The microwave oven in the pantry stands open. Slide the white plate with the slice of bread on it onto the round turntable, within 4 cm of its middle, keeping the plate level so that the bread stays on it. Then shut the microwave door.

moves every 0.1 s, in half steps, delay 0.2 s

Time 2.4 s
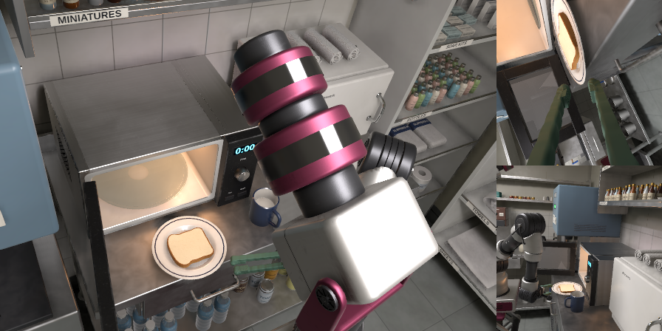C545 R528769418404529499529595493030e601664423

hold
hold
hold
hold
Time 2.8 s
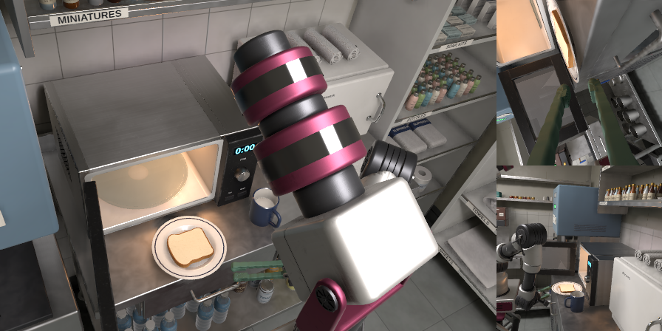C545 R528771417403526500526596491030e604669425

hold
R504500494
hold
hold
hold
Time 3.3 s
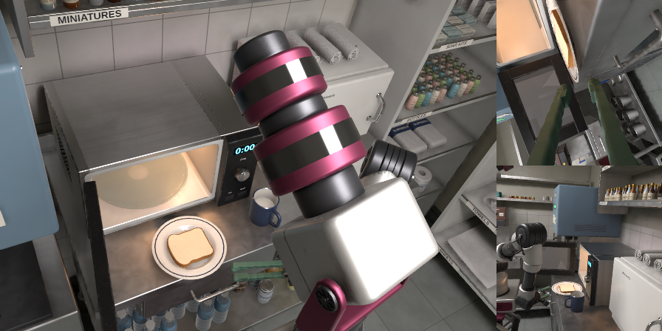C545 R528771417403526500526596491030e604669425

R485504501500502506490
R467506504500506511500
R458508507499506513500
R456508508498506516500
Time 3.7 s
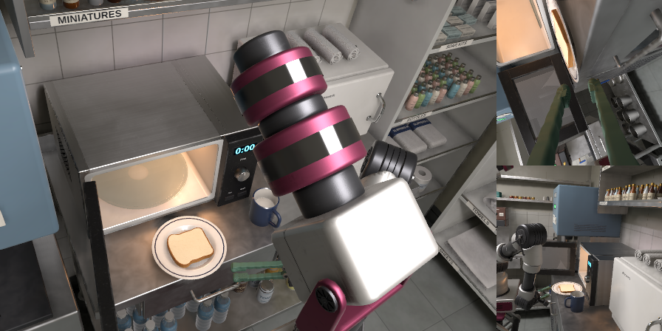C545 R526772417403523501523597491022e604673428

R460506507
R464506505500502504500
R469504503501502502500
R475502503
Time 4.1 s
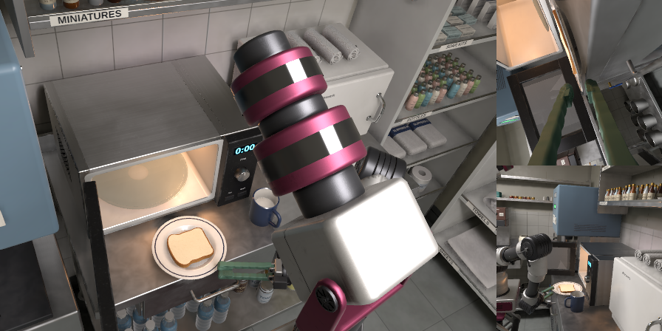C545 R517773419401515503514598489020e602682433

R487502501
hold
hold
R499500498500500500481
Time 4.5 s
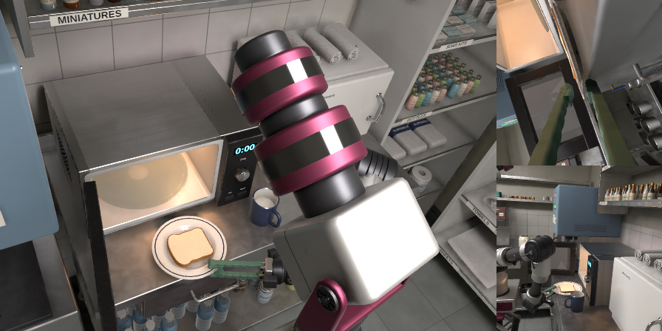C545 R512774420401514504513598489019e600683435

hold
hold
hold
hold
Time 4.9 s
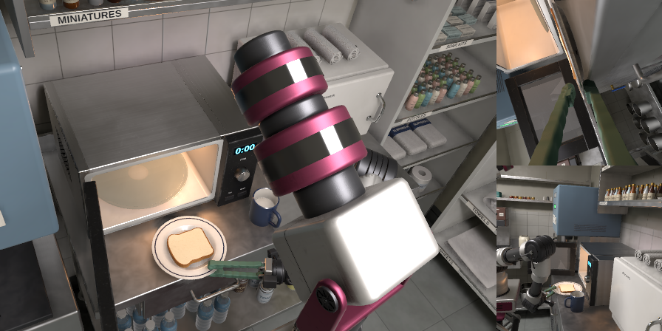C545 R512774420401514504514598488003e600684435

R503490497505500507500
R503478497509500512500
R503464497510500515500
R501450497511500517500
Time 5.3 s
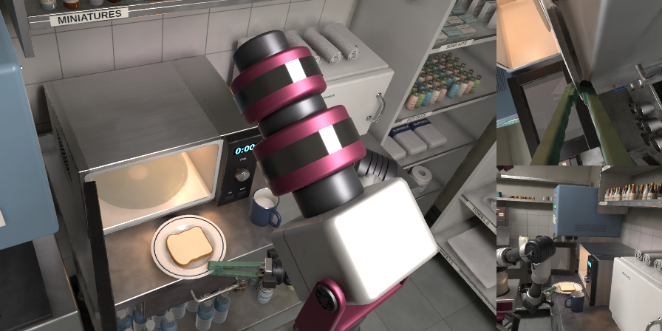C545 R512772420401510505510599490004e601685435

R501438497
R501432497505500507500
R500442496
R501456497
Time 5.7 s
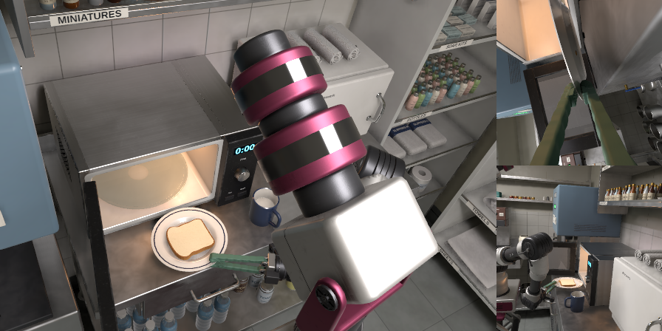C545 R512760420400503505503600495004e602676430

R502474499
hold
hold
hold
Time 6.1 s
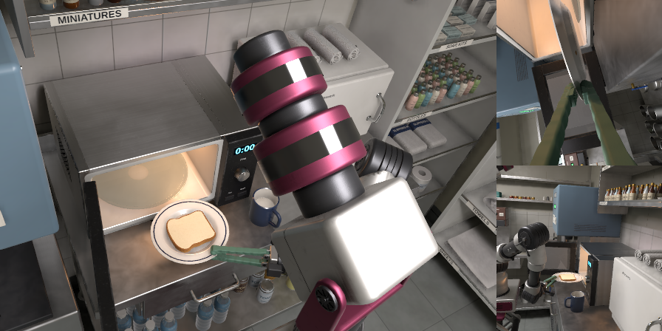C545 R512754420400503505502600495004e601670427

R485498510501504504500
R463498527502508506500
R447500540502512506500
R439500547500516506500
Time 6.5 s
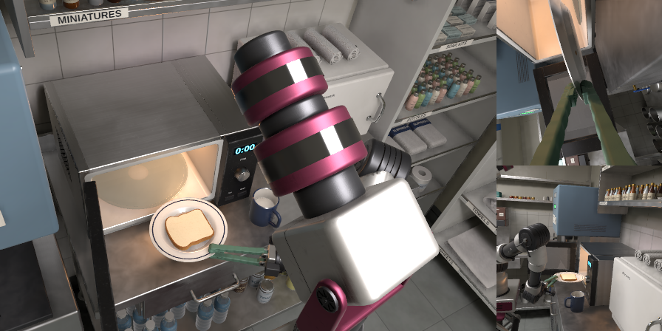C545 R508754423400501508501600495004e599672429

R438498551500516506500
R438498556501516504500
R440498561503516503500
R441496563503516503500
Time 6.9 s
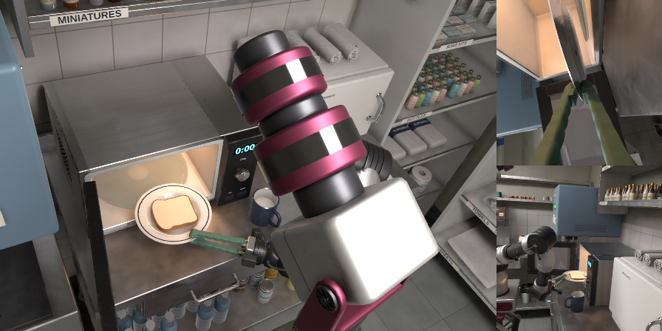C545 R494755435402499520498600494004e590676434

R441496565503516501500
R441498565503516501500
R441498565503516501500
R441498565503516501500
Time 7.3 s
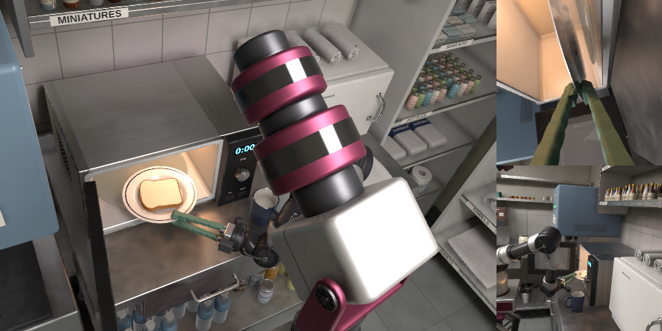C545 R479755451405499532497600494004e580677436

R441496565503516501500
R441496565503516501500
R441496565503516501500
R446498561503516501500e451532512
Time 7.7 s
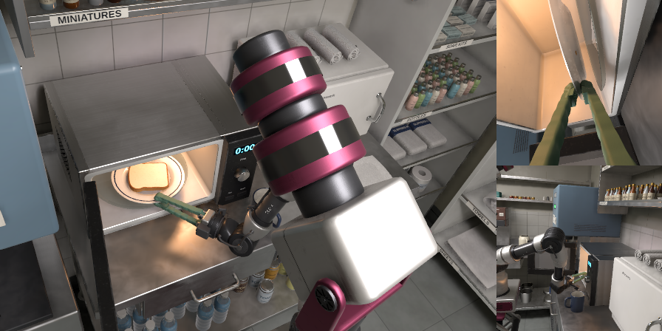C545 R466756466410499543496600495004e569679437

R458504548498512501500e462532512
R472512534495508498500e469526510
R487514516492504497500e477520507
R497516503492502495510e488518507
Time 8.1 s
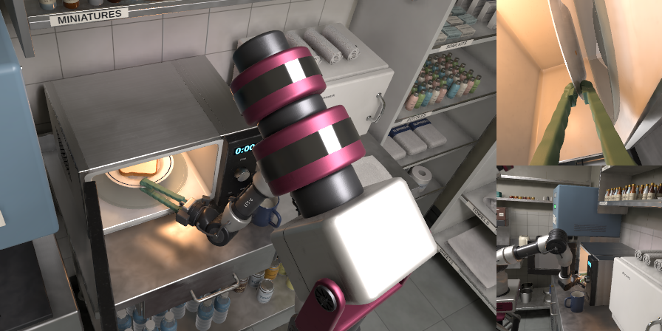C545 R458757475413501550497600492004e562681438

R501508497497502497507
R504500499500500500500
R501500497
R503500492
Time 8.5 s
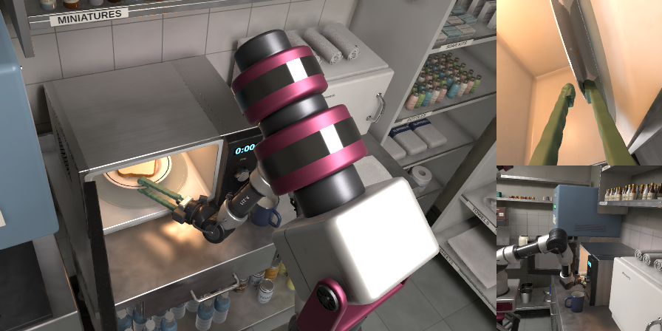C545 R457760476414505550499599487013e561681438

R513500472
R523498442499500498500
R531490420498500494500
R534478410494500489500e501460480
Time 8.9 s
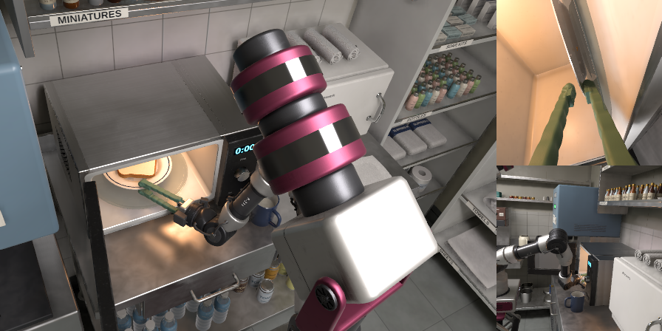C545 R460760471414506550499599487013e561680437

R533454417488500481500e506412448
R527432430484500474500e504370411
R520426445482500470500e505362389
R515434460483500472500e500384387
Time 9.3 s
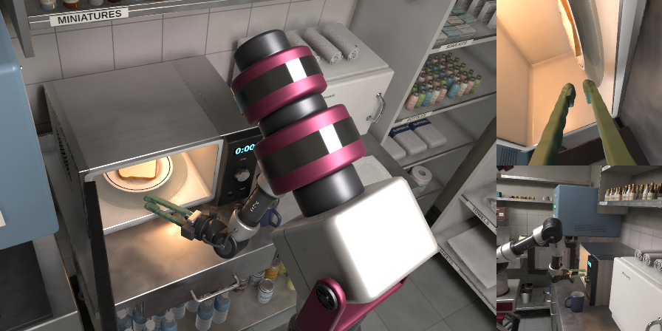C545 R467751454416521550512597479013e563659424

R509460479489500483500e493440432
Re492490486
hold
hold
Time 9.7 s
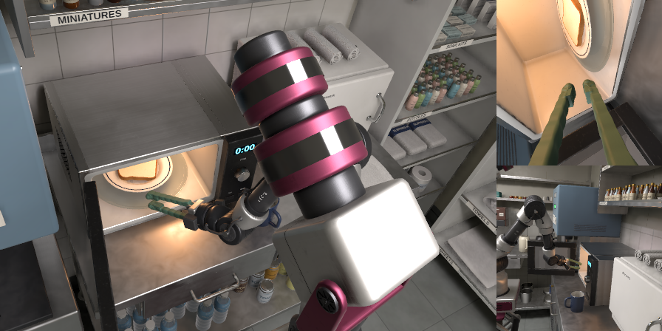C545 R468742449420536547525593472013e563640405

hold
hold
R501498497
R500496496
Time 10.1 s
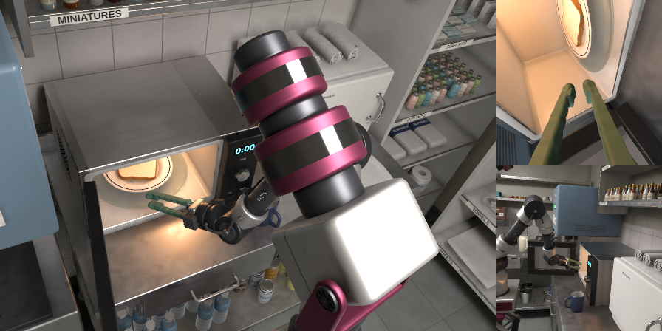C545 R468742449420536547525593472013e563641405

hold
hold
hold
R499486492500494494487e492496495
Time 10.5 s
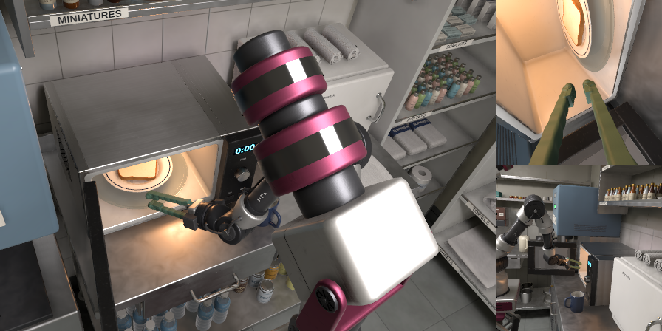C545 R468742448420536547525593472013e563640405

R498474484497490486500e493476464
R499460475497486480500e506468448
R499454470494482474500e521470449
R499452468494482472500e537482467
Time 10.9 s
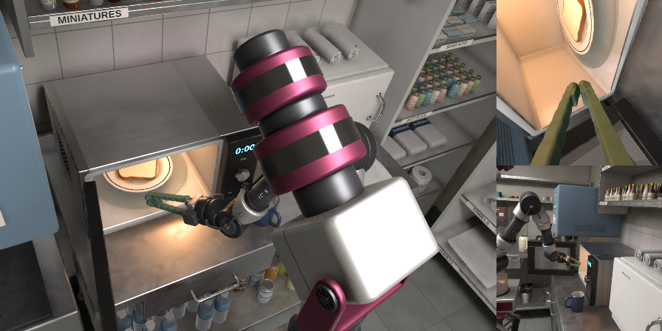C545 R468737445420544541535589472000e564633394

R500452466494482472500e551496493
R502454465494484474500e565514529
R502454467495486476500e579532566
R499452464496486478500e582552597
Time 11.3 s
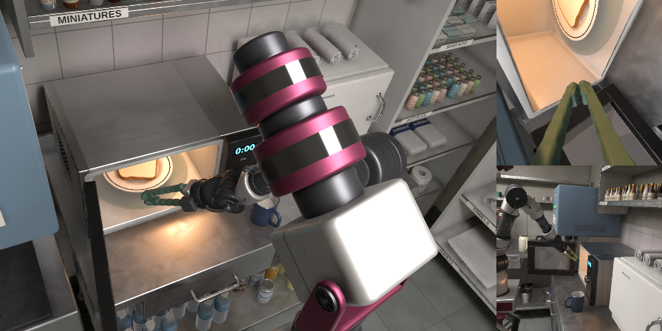C545 R467729438427562528557578475000e574628382

R496444450493484477500
R495438438494486472500
R493440415491486471500
R492442400491486471500
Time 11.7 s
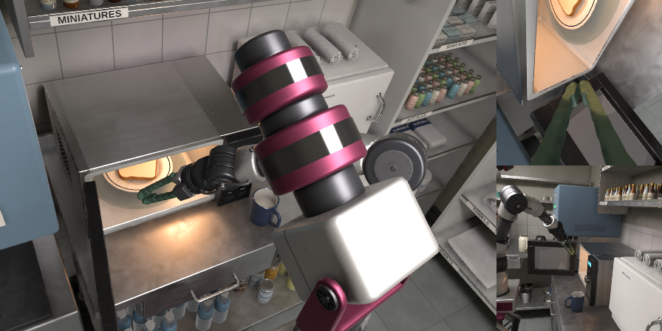C545 R466718429439577519573564478000e588634393

R491446397492490473500
R491450397493492475500
R487452394493492475500e427498511
R482456396493494477500e418502514
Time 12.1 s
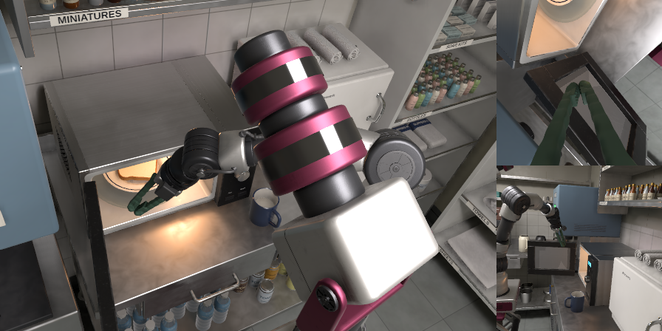C545 R464707408455589511586547481000e582633391

R469462401495498481500e406504512
R454472408495502482500e392512520
R441482418496506489500e384518516
R429492426497506493500e380528522
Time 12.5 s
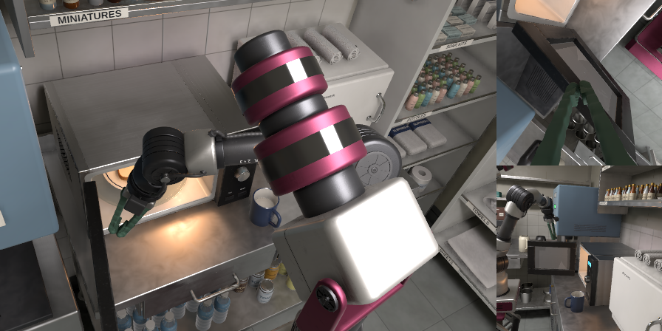C545 R457699388469595507593531481000e565631389

R422500431498508494500e373540527
R419512434499508496500e377544519
R440540448499506498500
R467566463500504500500
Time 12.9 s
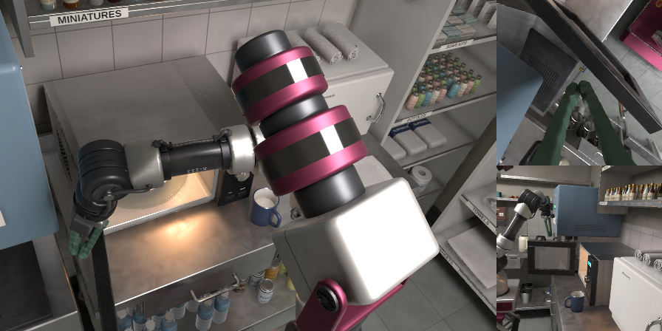C545 R439700373476597507593525474000e542635388

R496580484
R516578498
R540552504499500503500
R562524511499502503500
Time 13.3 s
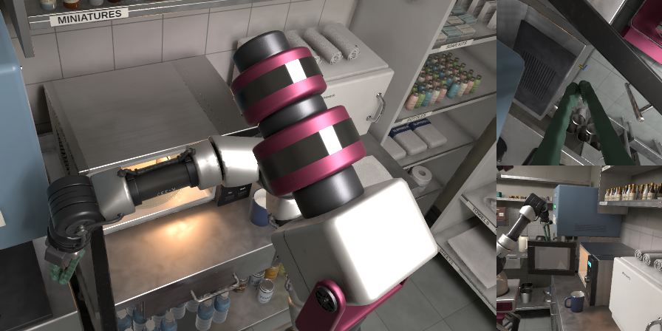C545 R437715370476597508593525472000e535638390

R580504514501504502500
R590498517501506502500
R595496524501508502500
R598494533499508503500e587508544
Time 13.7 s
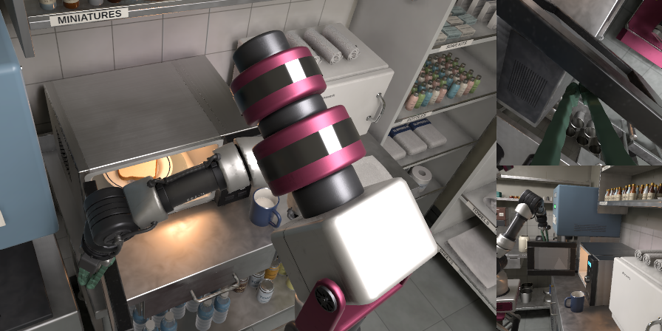C545 R453719374475596509592526470000e551632388

R597494542500508504500e590522562
R593494552501508504500e590526556
R588494556501510504500
R581494561501510504500
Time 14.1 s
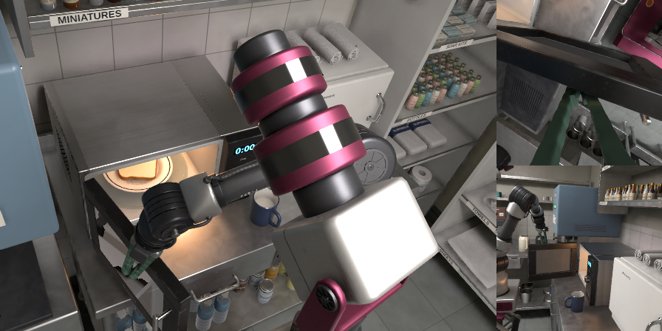C545 R473719384473595511589530464000e574632392

R575496572502508506500
R569498579505508507500
R563498581505510507500e566538528
R556496586505510509500e560536522
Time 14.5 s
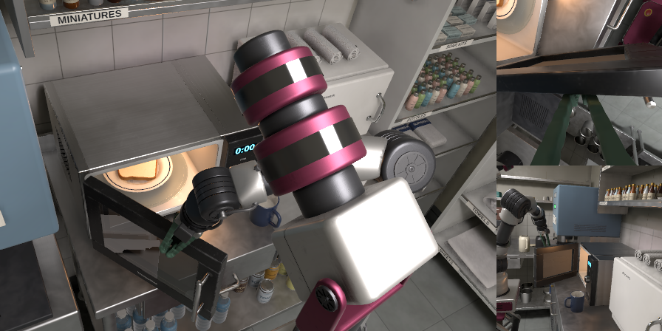C545 R489719399468594515584535459000e596640399

R547496589505508509500e547528512
R539498596508510510500e537526512
R530498596509510512500e523528521
R523496598509510512500
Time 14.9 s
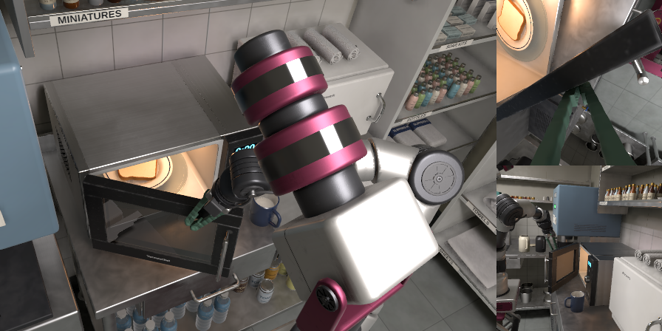C545 R499718419463591521579542455000e611646398

R515496595509508512500
R507498585509508512500
R500496579508508510500
R495496572508506510500
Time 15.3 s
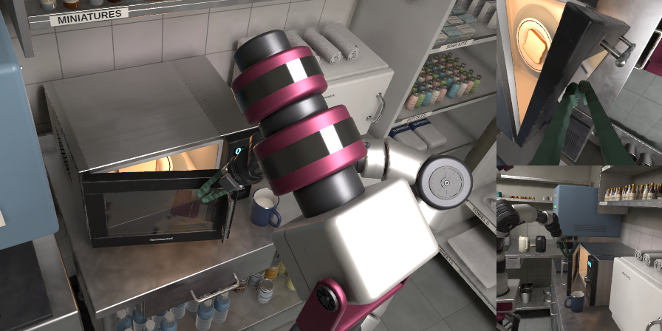C545 R502718441457586528572552453000e617652401

R491496561507504508500
R489496551507504506500
R489496543507504506500
R487498539504504505500
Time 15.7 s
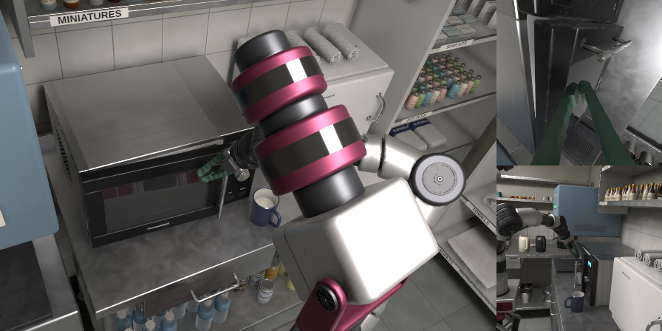C545 R500718455453582533567557453000e616654405

R489496543504504505500
R489498538504502505500
R488498541
hold
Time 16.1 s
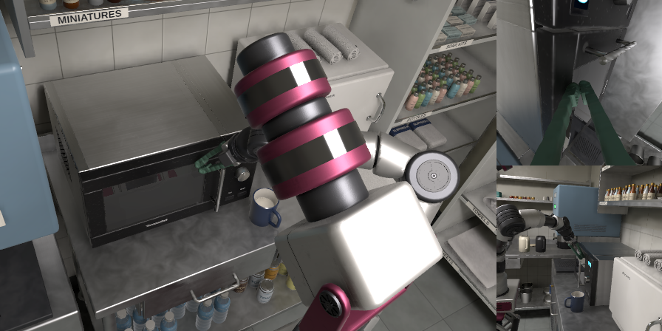C545 R498718459451580536565560454000e614656408

hold
hold
R489508517
R500504496497500499540
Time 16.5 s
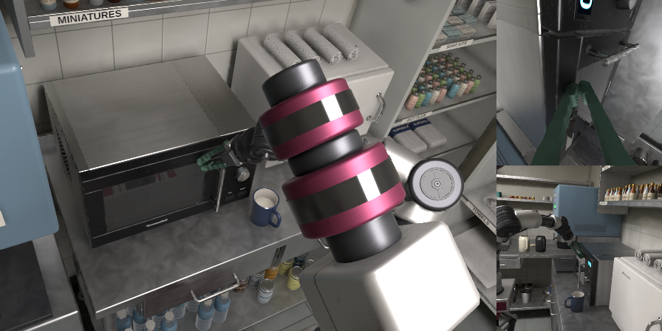C545 R499716460450578538564562454000e610658414

R516492468497500499540
R528476440498500501540
R541454422501500502540
R550436406503500501540
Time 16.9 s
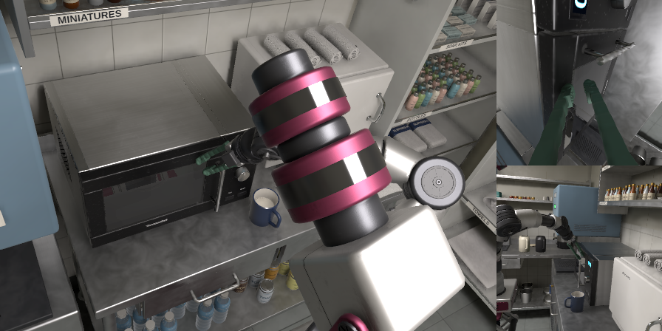C545 R501716457451580536564561453038e616655406

R558426392503500503540
R549436411501500502525
R526462451
R507480480
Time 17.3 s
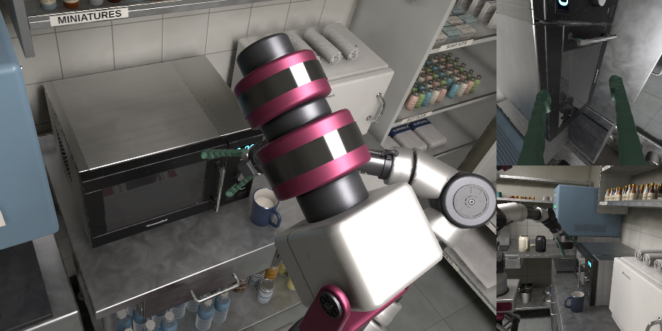C545 R511703439451578538563562454096e628652391

R496494501
hold
hold
hold
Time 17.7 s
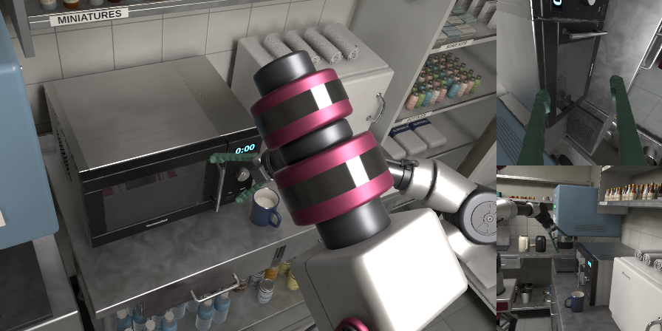C545 R513700435451579537563562453096e628653392

hold
hold
hold
R512492481
